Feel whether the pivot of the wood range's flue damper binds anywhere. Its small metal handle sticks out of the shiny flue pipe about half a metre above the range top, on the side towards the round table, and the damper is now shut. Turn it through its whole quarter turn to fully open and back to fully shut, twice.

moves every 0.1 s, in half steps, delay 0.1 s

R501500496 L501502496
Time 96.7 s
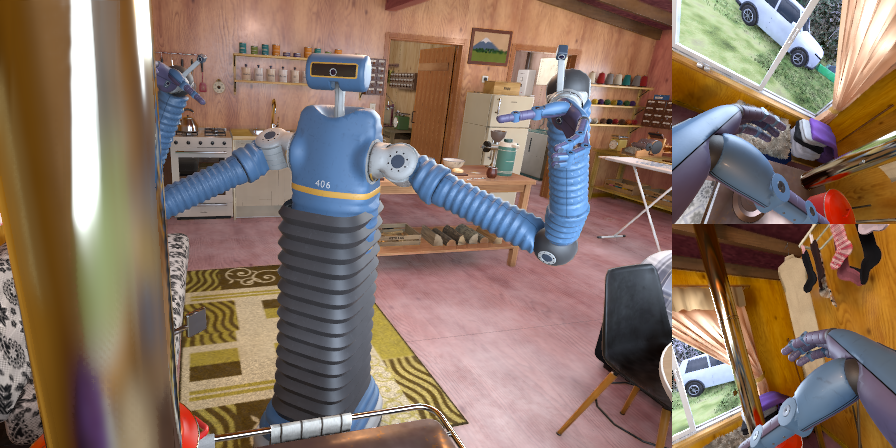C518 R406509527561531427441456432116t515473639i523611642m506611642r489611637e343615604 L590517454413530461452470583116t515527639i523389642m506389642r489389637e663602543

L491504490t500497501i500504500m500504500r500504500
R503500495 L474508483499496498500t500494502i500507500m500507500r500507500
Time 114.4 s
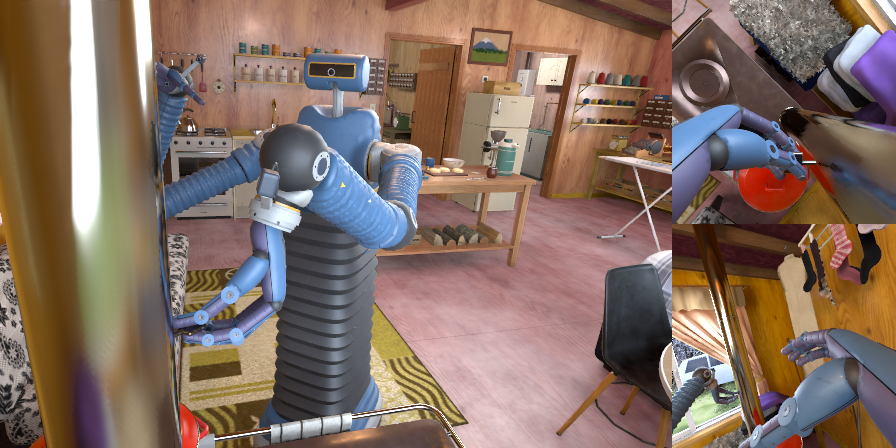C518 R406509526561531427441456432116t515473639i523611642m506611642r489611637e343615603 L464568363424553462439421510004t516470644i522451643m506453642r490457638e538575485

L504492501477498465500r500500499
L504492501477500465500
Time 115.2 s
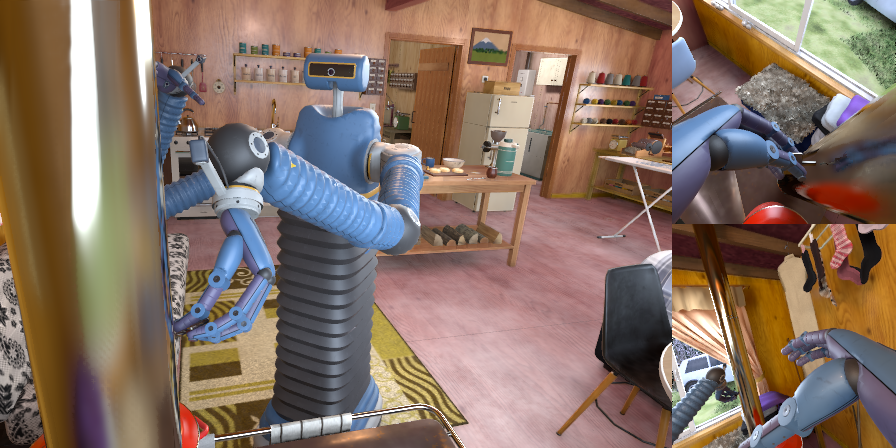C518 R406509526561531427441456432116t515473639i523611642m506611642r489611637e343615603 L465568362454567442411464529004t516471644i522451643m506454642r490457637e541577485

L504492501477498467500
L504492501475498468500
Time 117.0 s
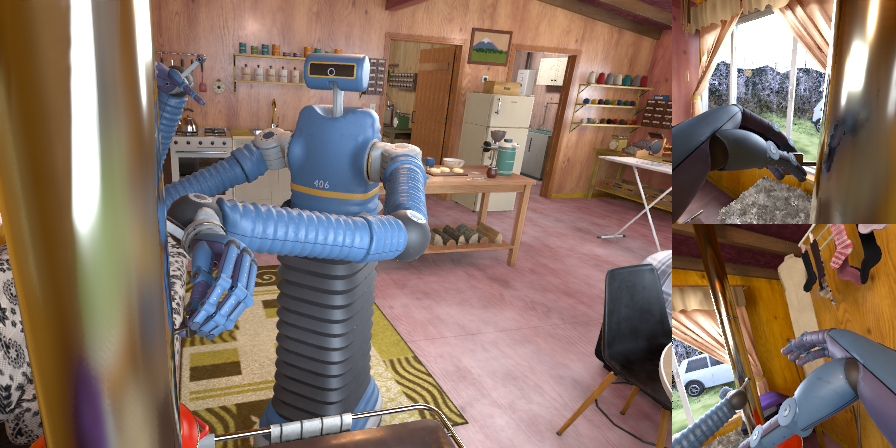C518 R406509526561531427441456432116t515473639i523611642m506611642r489611637e343615603 L466566362496548412415544528004t515472644i522452642m506454642r490458637e546580484

L504494501501498504500t500479498i498514493m499507495r500499500
L506492498502498508500t500491500i499506497m500503498
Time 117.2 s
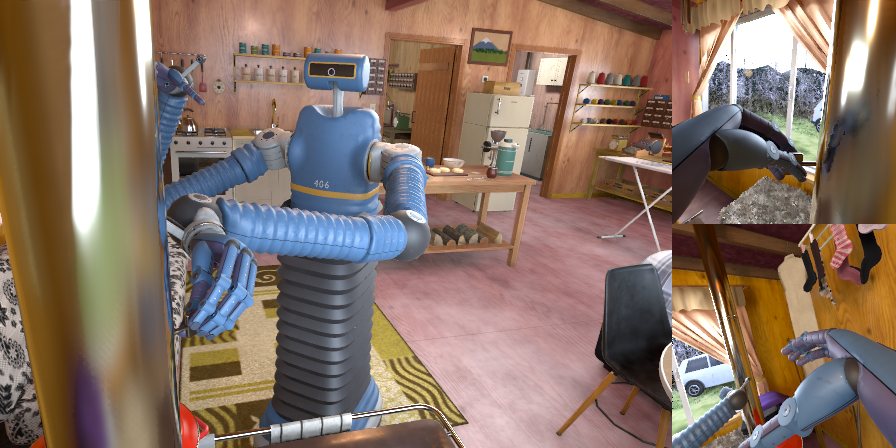C518 R406509526561531427441456432116t515473639i523611642m506611642r489611637e343615603 L466566362496548413414543528004t515472644i522452642m506454642r490458637e546580484

L506492498505498509500t501500500i500499500m500499500r500499500
L506492500505498509500t501500500
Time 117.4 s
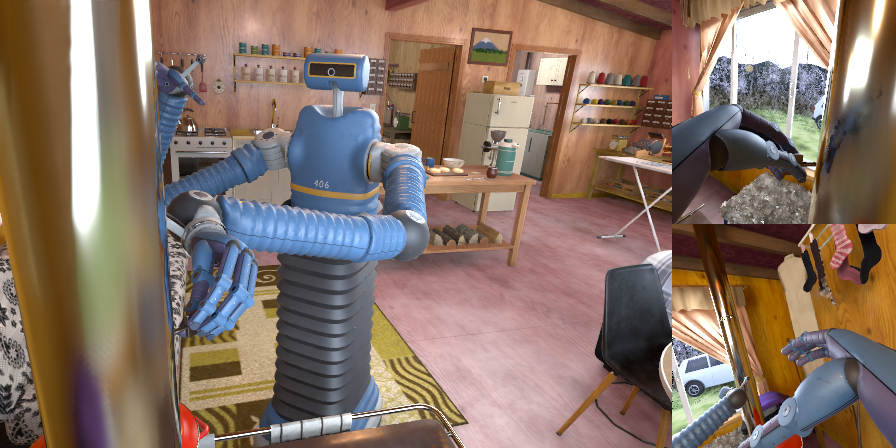C518 R406509526561531427441456432116t515473639i523611642m506611642r489611637e343615603 L466566362494550414413540529005t515473644i522451642m507454642r490457637e546580484

L506494498505498509500t500501500i500499500m500499500r500499500
L504496499504500507500i500499500m500499500r500499500
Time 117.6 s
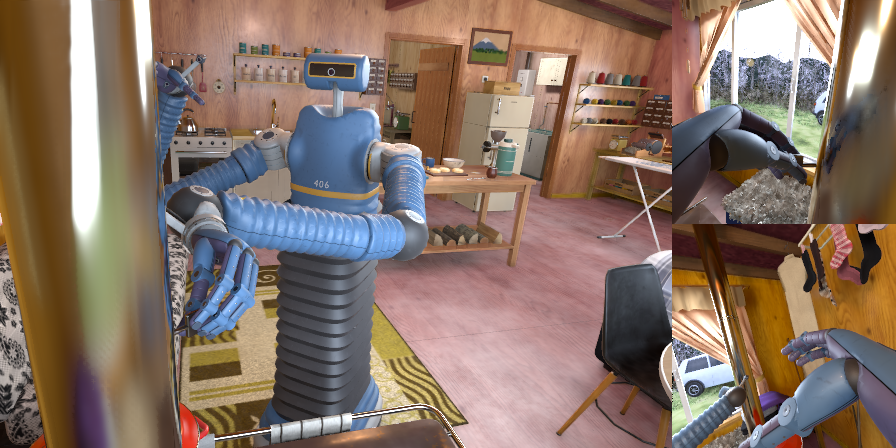C518 R406509526561531427441456432116t515473639i523611642m506611642r489611637e343615603 L466566362493551414411536529007t515474644i522451643m506453642r490457638e545580485

L504496501504500507500t501502501i500497500m500498500r500498500
L506496500504500507500t501506501i500493500m500493500r500491500
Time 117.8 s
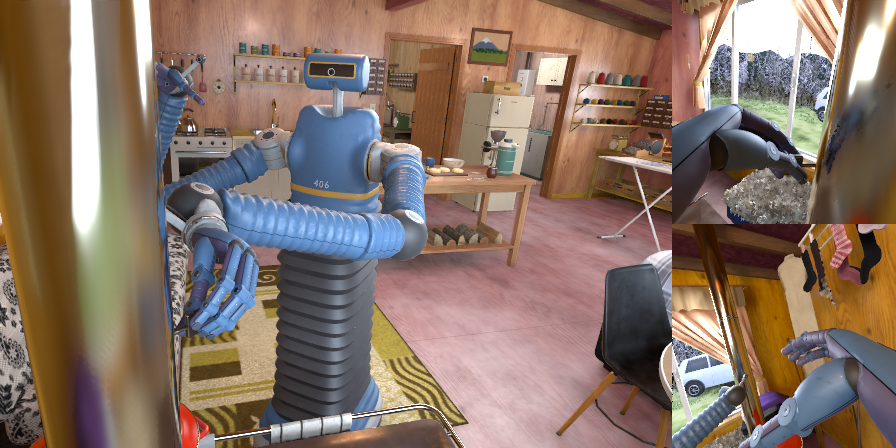C518 R406509526561531427441456432116t515473639i523611642m506611642r489611637e343615603 L466566362492552415411534529009t515475644i522449643m507452642r490456638e545580485

L504496501504500505500t500511500i500489500m500487500r500482502
L505496503503500503500t499512499i501487500m500487500r500480499
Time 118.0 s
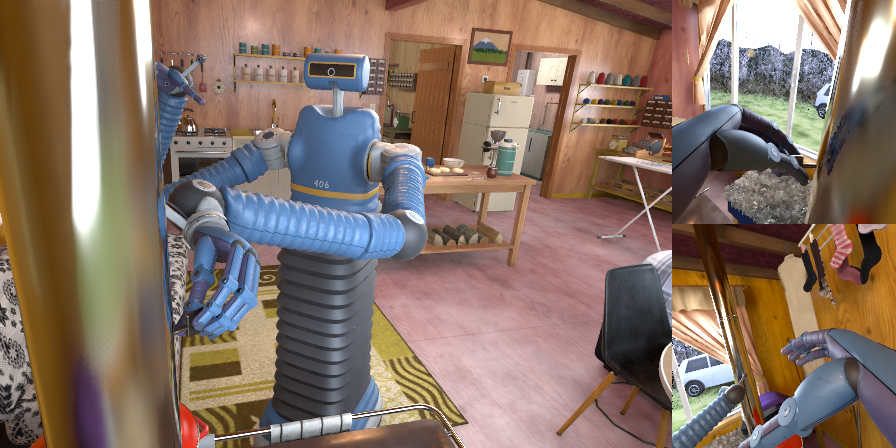C518 R406509526561531427441456432116t515473639i523611642m506611642r489611637e343615603 L466566362491553416410531530021t516480645i522444642m507445642r490447638e545580485

L512492513t499511499i501487500m500486500r500482499
L522486524t500510499i501488500m500487500r500487499
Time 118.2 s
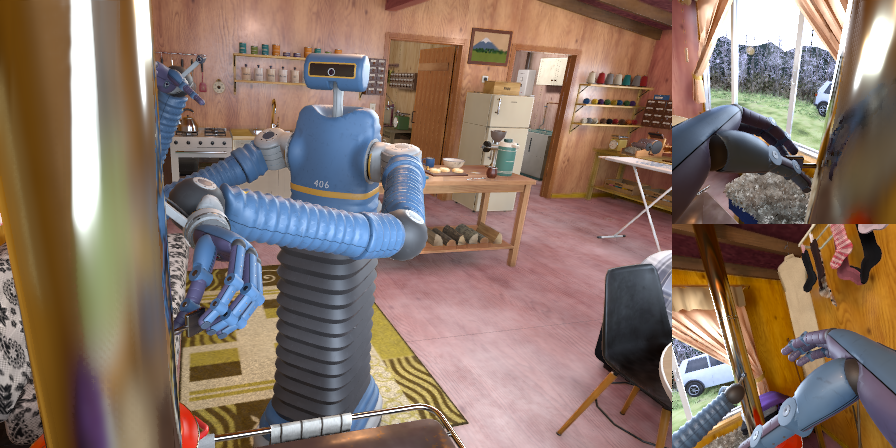C518 R406509526561531427441456432116t515473639i523611642m506611642r489611637e343615603 L466565363490554416410531530037t515487644i523435642m507437642r490434637e546580484

L534476542501502502500t500510499i500489500m500487500r500489500e547502496
L543468558501506502500i500492500r500493500e568504496
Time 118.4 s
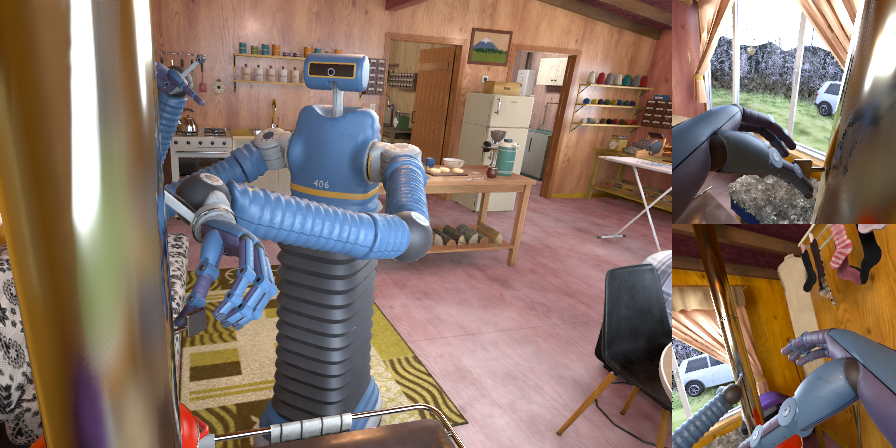C518 R406509526561531427441456432116t515473639i523611642m506611642r489611637e343615603 L469563367490554417410530531051t515493644i523427643m507428642r489427638e551581484

L557462570500510500500e587508498
L562460577500514500500t501500500m499498500e593512503
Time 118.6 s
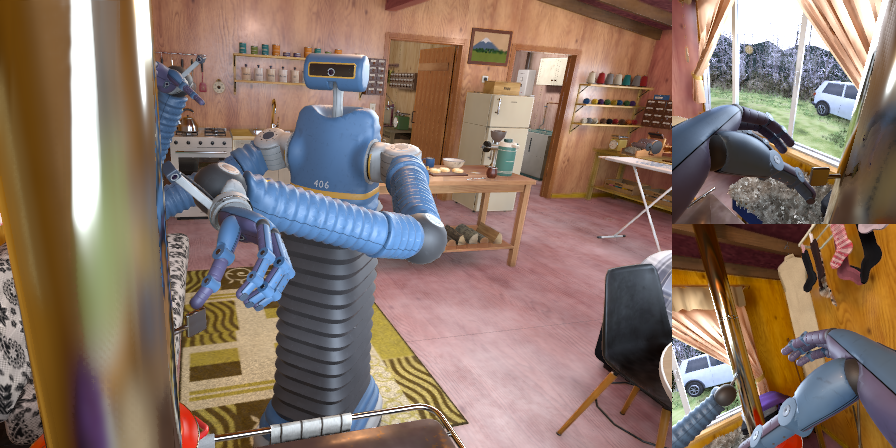C518 R406509526561531427441456432116t515473639i523611642m506611642r489611637e343615603 L473560372488554417410530533058t515497643i523424643m507424642r489423637e556581484

L558460572502516499500t500498500e588508506
L549466562502516499500t500497500e578498507
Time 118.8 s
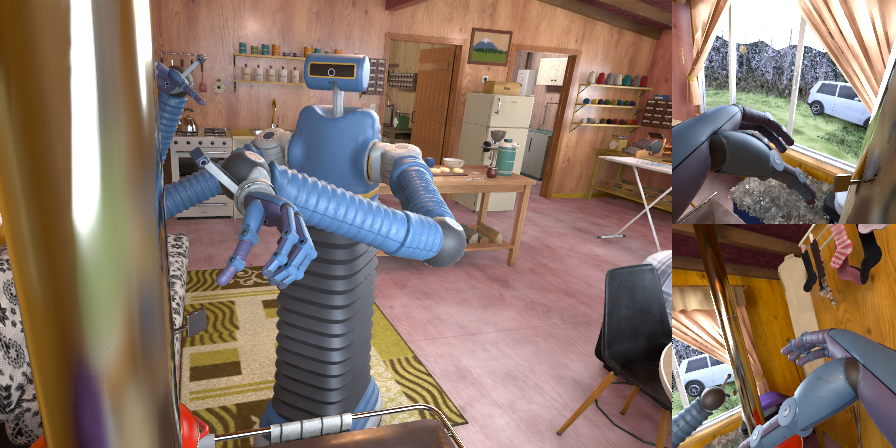C518 R406509527561531427441456432116t515473639i523611642m506611642r489611637e343615603 L480555382482554418413530539058t515496643i523423643m506423642r489423637e571583485

L538476547500514500500t500498500e559500507
L527482532500510500500e537500505
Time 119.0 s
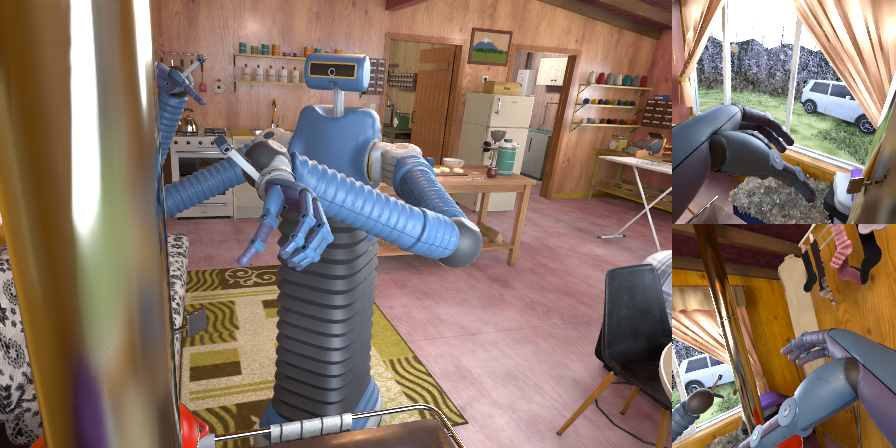C518 R406509527561531427441456432116t515473639i523611642m506611642r489611637e343615603 L483553386479554419415530542056t515494644i523423643m506423642r489423637e576583485

R502498499 L515490516
hold
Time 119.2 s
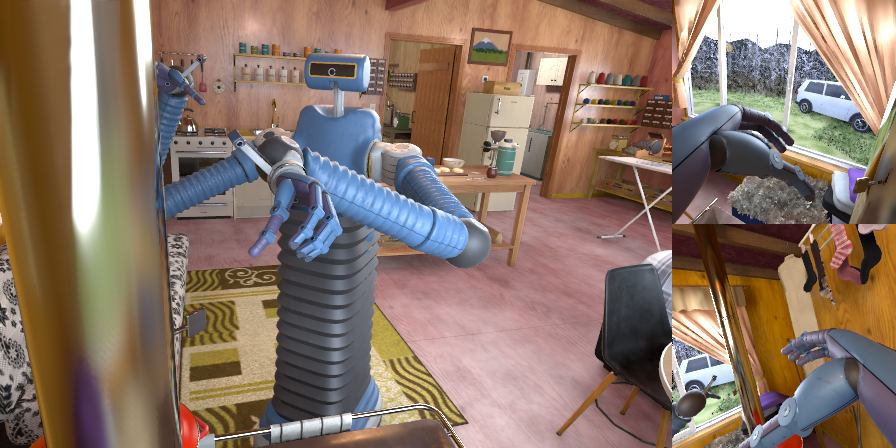C518 R406509527561531427441456432116t515473639i523611642m506611642r489611637e343615603 L485551389476554419416530545056t515494644i523423643m506423642r489423637e582583486

hold
hold
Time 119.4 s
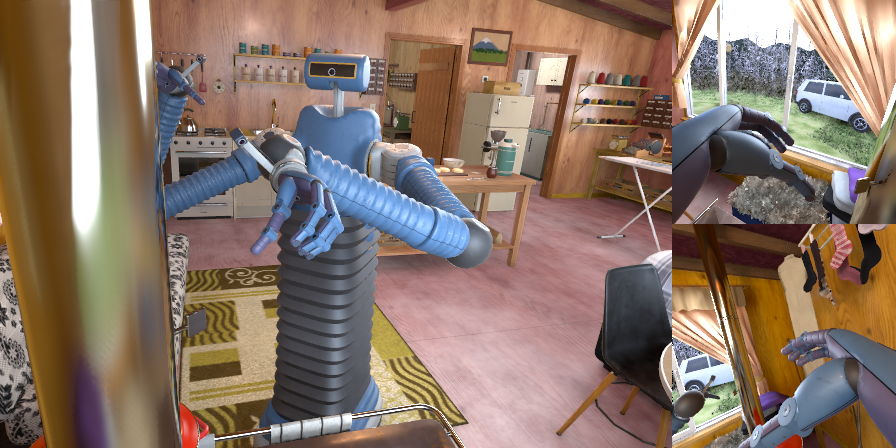C518 R406509527561531427441456432116t515473639i523611642m506611642r489611637e343615603 L486551389476554419416530545056t515494644i523423643m506423642r489423637e582583486

hold
hold
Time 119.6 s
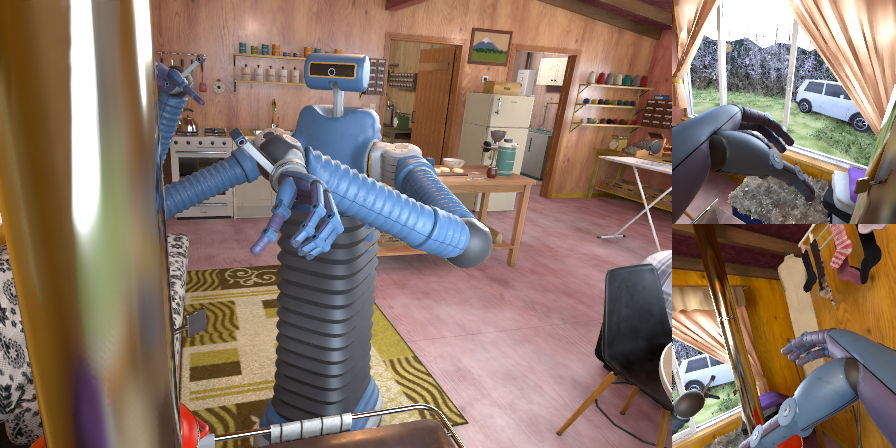C518 R406509527561531427441456432116t515473639i523611642m506611642r489611637e343615603 L486551389476554419416530545056t515494644i523423643m506423642r489423637e582583486

hold
L502500499
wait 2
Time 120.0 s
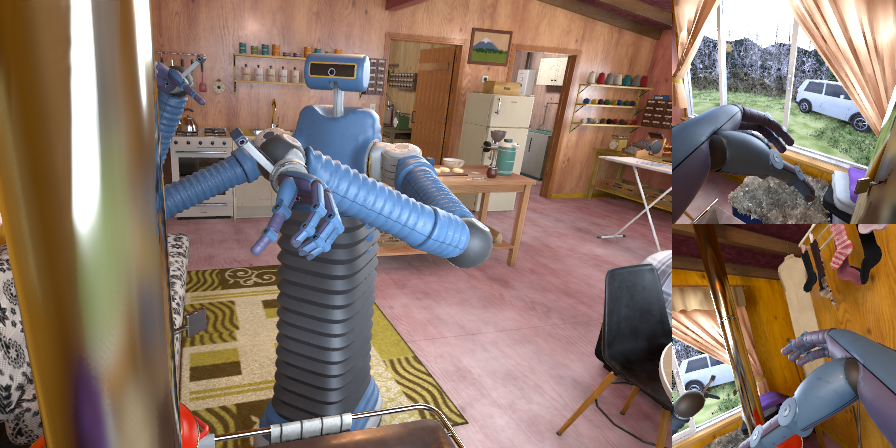C518 R406509527561531427441456432116t515473639i523611642m506611642r489611637e343615603 L486552389476554419416530545056t515494644i523423643m506423642r489423637e582583486

hold
hold
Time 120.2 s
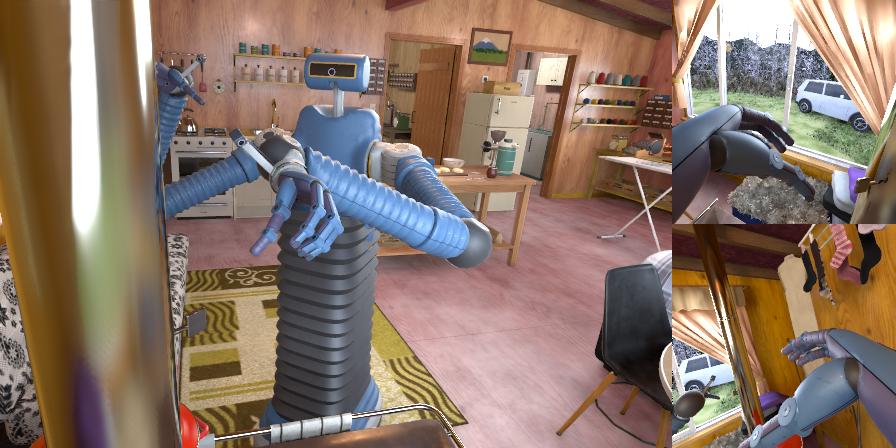C518 R406509527561531427441456432116t515473639i523611642m506611642r489611637e343615603 L485552389476554419416530545056t515494644i523423643m506423642r489423637e582583486

hold
hold
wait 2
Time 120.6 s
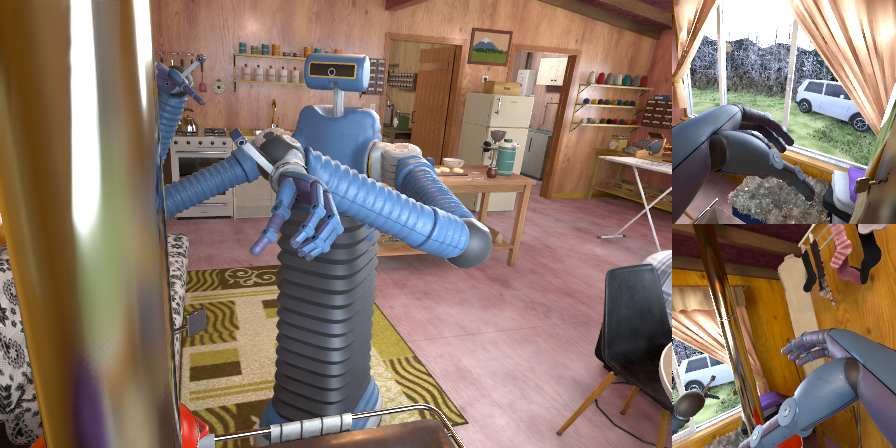C518 R406509527561531427441456432116t515473639i523611642m506611642r489611637e343615603 L485552389476554419416530545056t515494644i523423643m506423642r489423637e582583486

hold
hold
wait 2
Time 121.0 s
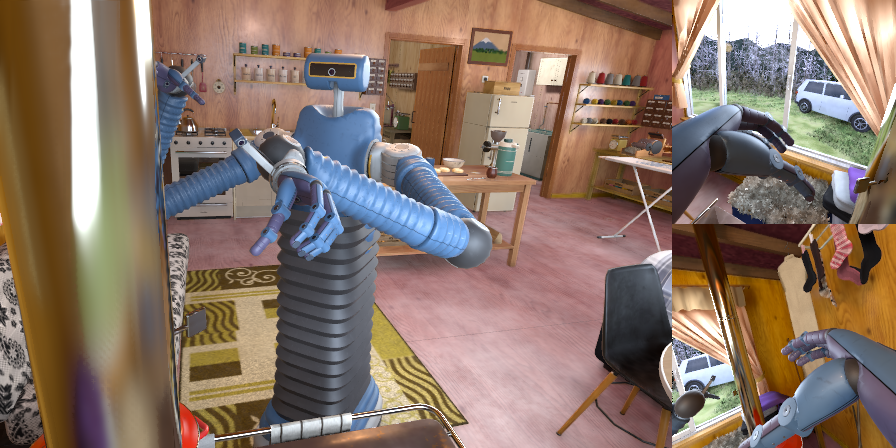C518 R406509527561531427441456432116t515473639i523611642m506611642r489611637e343615603 L485552389476554419416530545056t515494644i523423643m506423642r489423637e582583486

hold
hold
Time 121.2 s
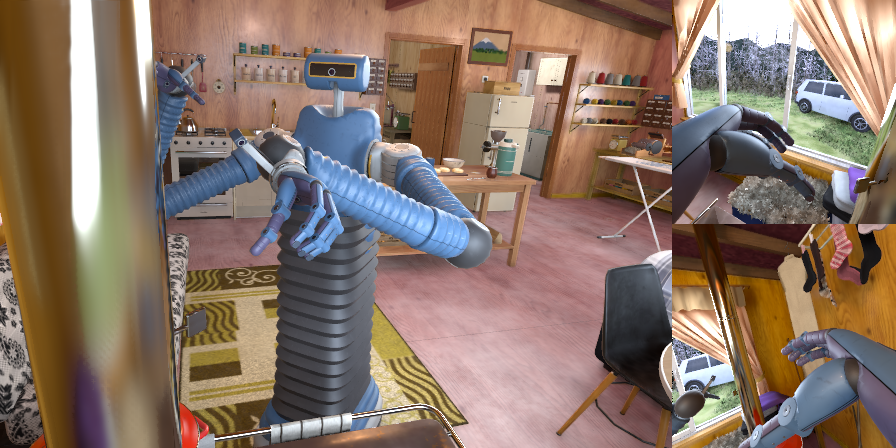C518 R406509527561531427441456432116t515473639i523611642m506611642r489611637e343615603 L485552389476554419416530545056t515494644i523423643m506423642r489423637e582583486

hold
hold
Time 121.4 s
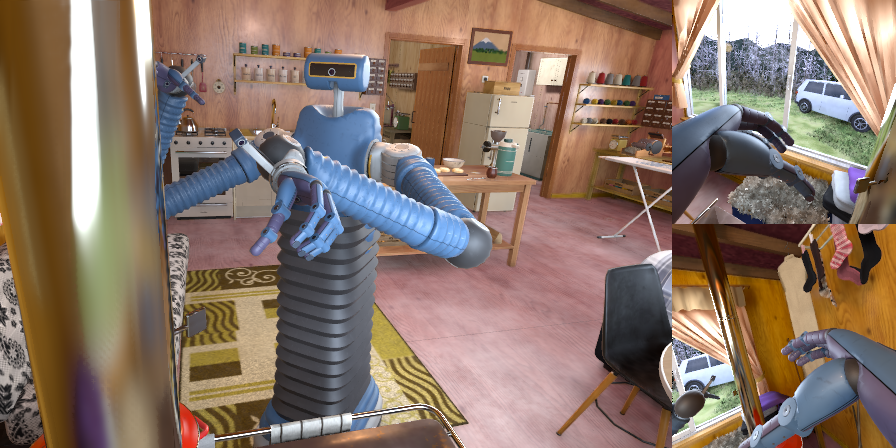C518 R406509527561531427441456432116t515473639i523611642m506611642r489611637e343615603 L485552389476554419416530545056t515494644i523423643m506423642r489423637e582583486

done
